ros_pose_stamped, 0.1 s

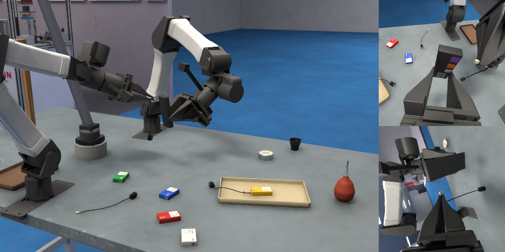R 222 0 207, 52 75 -41, -20 -36 -91, 3. L 285 -13 163, -43 -68 -60, -84 53 0, 33. Camera 794 -1046 479, -38 88 -29, 92 40 0
right_pose: {position: {x: 0.2225, y: -0.0002, z: 0.2068}, orientation: {x: -0.805, y: 0.234, z: -0.172, w: 0.517}}
right_gripper: {position: 0.0026}
left_pose: {position: {x: 0.2855, y: -0.0130, z: 0.1630}, orientation: {x: 0.431, y: -0.784, z: 0.217, w: 0.392}}
left_gripper: {position: 0.0332}

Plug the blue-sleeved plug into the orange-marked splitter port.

right_gripper: {position: 0.0000}
left_pose: {position: {x: 0.2854, y: -0.0129, z: 0.1629}, orientation: {x: 0.431, y: -0.784, z: 0.217, w: 0.392}}
left_gripper: {position: 0.0232}
